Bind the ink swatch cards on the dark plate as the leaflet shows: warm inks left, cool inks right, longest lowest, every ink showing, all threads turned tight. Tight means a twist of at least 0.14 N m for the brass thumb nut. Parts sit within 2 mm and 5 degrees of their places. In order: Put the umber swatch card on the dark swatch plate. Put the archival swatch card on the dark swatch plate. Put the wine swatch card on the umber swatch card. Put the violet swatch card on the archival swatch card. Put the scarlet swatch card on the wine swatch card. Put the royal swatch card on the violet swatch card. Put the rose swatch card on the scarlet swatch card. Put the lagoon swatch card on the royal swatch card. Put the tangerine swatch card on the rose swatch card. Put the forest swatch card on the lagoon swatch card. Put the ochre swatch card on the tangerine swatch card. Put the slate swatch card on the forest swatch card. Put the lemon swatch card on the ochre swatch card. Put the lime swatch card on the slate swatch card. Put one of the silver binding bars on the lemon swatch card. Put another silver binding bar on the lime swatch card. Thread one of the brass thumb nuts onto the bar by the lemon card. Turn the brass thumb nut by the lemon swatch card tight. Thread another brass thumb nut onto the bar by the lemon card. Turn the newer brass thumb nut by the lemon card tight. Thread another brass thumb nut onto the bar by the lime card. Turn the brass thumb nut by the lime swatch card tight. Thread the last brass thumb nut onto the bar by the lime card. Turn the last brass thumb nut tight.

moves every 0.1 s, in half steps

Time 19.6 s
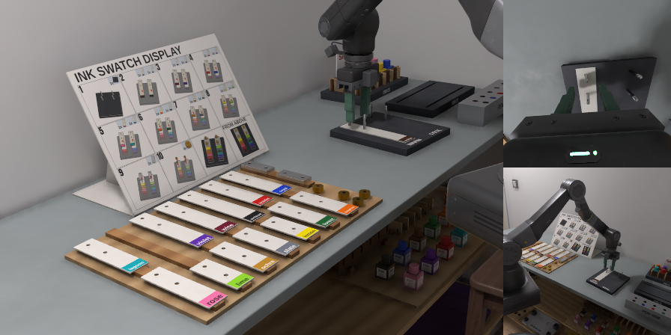C522 R560636648500600500570500572047e578512585

R485448483
R468466465
R453484446500498500500
R440496431
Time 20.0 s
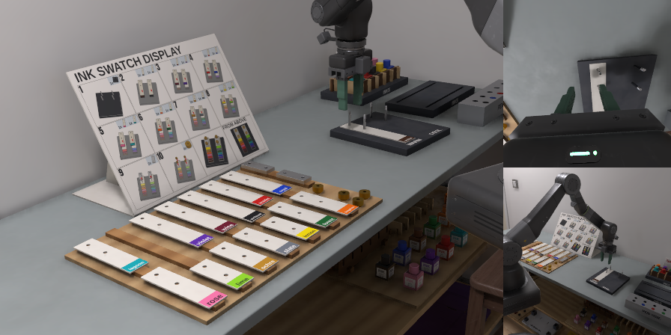C522 R554628641500600500569500572047e576506578

R431498424
R428498421500498500500
R428498419
R428500419500498500500
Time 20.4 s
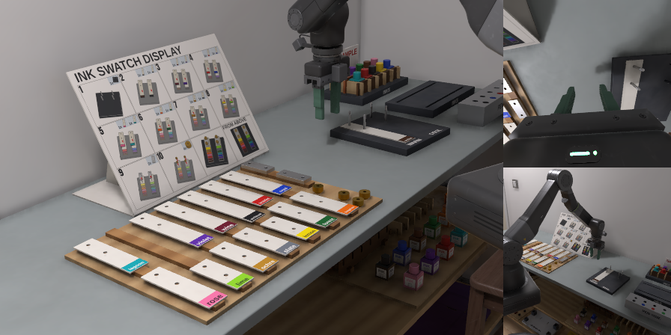C522 R538628625500600500568500573047e568502568

R428500419
R428498421500498502500
R428498421500496502500
R430498419
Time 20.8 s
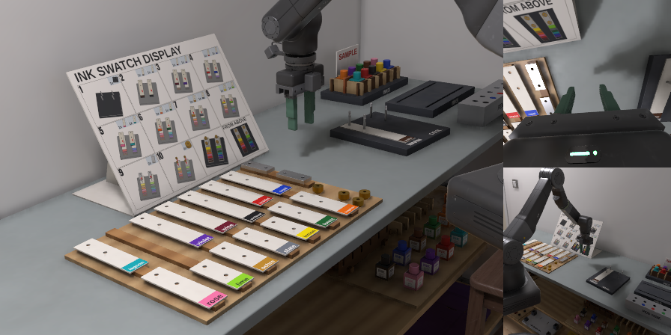C522 R522628608500600500567500574047e560501557

R428498419
R428498421500498500500
R430500421
R430500421498498502500
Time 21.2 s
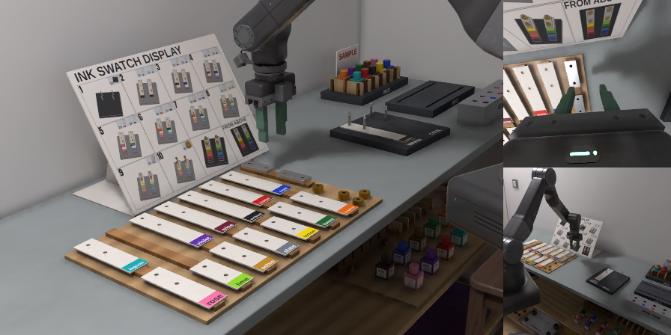C522 R506628591501600501566499575047e552502547

R430498421498498502500
R430498421500498500500
R428498419500498500500
R428498419500498502500
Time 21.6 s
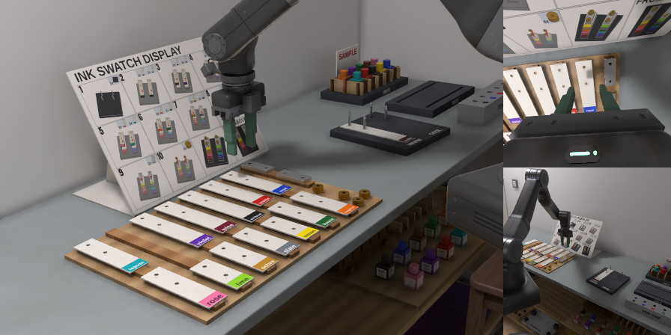C522 R490628573501600500565499576047e545505536

R430498421500496502500
R433500426
R438506431
R453522446
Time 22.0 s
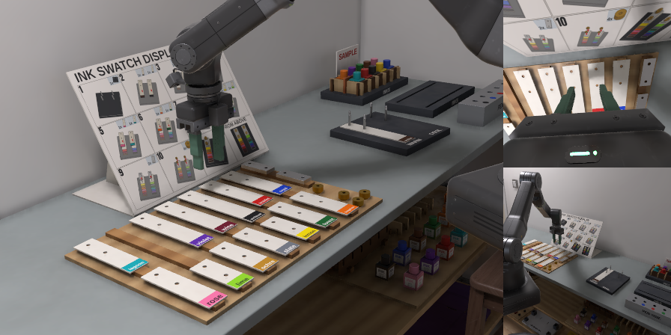C522 R476629559500600501564499577047e538510527

R468536463
R485544481
R497544493
R502532498
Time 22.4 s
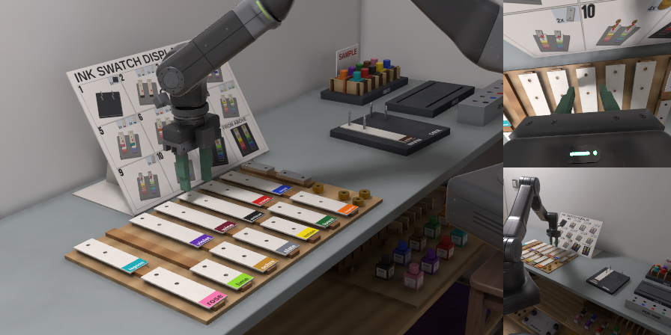C522 R470638552500600500564499577047e532516525

R502518500
R502506500
hold
hold
R502498498500498500500
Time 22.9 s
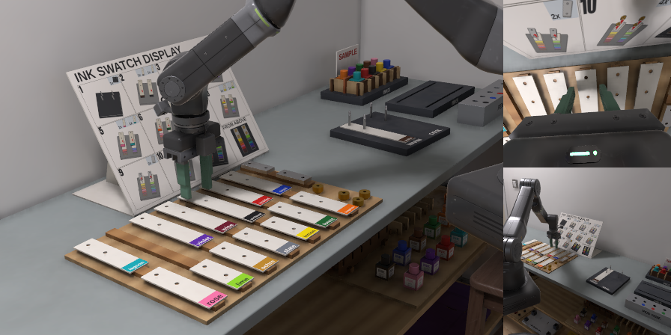C522 R470641552500600500564500577047e531518525

hold
R502500498
R502502500
R502508500
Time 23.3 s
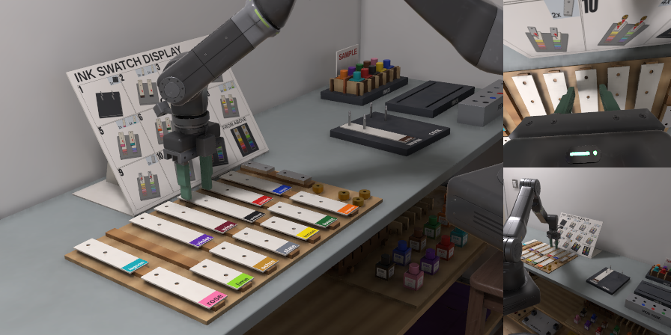C522 R470641552500600500563500578047e531518525

R502514498
R502514498
R502508498
R502504500
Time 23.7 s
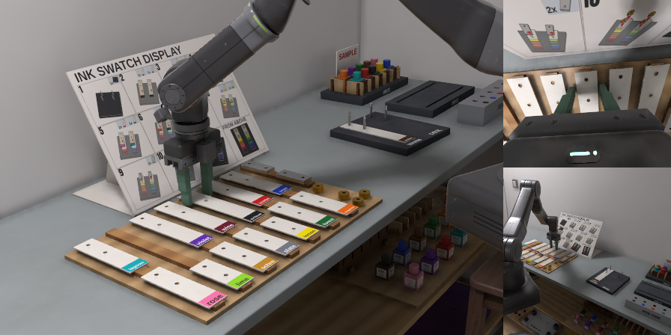C522 R470644552500600500563500578047e530520525

hold
hold
R502496498500500500460
R502496498500500500460
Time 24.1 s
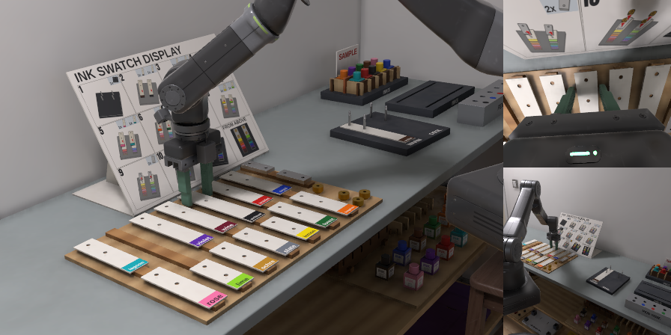C522 R470645552500600500563500578047e530520525

R502498498500500502460
hold
R502498500500500500460
R502498500500500500490
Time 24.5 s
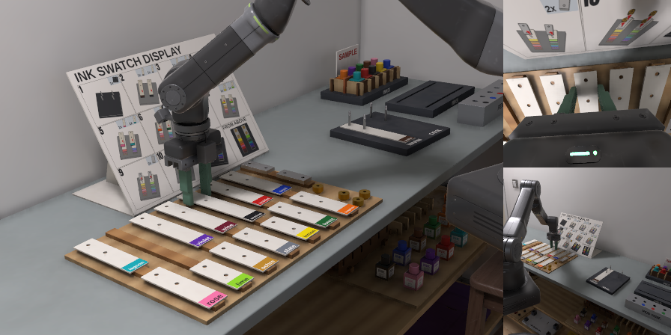C522 R470645552500600500563500578039e530520525

R502498500500500500490
R502498498500500500490
R502498498
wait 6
R504498501
hold
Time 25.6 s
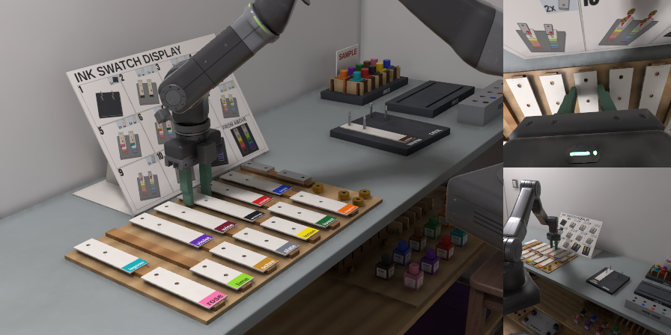C522 R470645552500600500563500578039e530520525

hold
hold
R502488500
R504476501
R506454503
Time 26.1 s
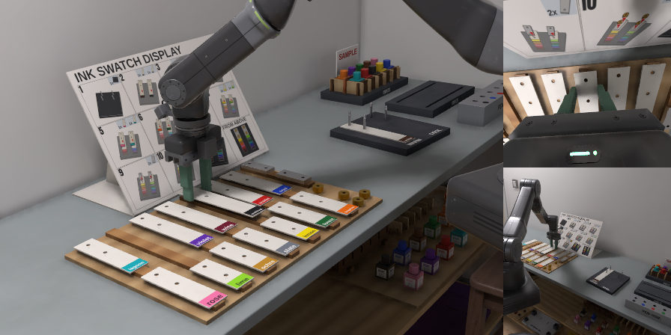C522 R470641553500600500563500578039e531519525

R511438508
R528436526
R545444543500502500500
R560464560
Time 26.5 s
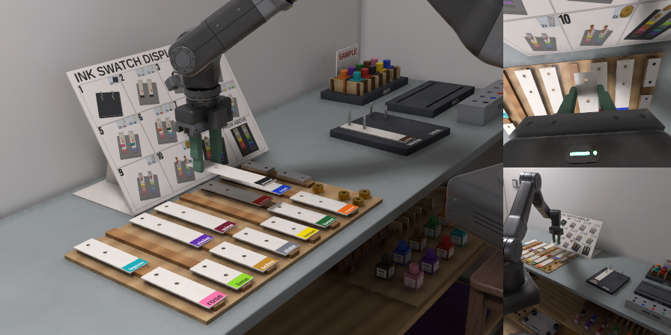C522 R477629560499600500564500577039e538510528

R572484573
R576494580500502500500
R578498582
R578498582500502498500
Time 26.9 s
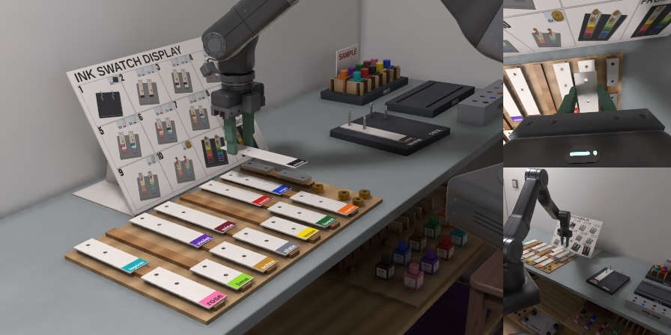C522 R493628577500600499564501577039e546504537

R578498580500502498500
R578498580502502500500
R578498582502502500500
R578498582
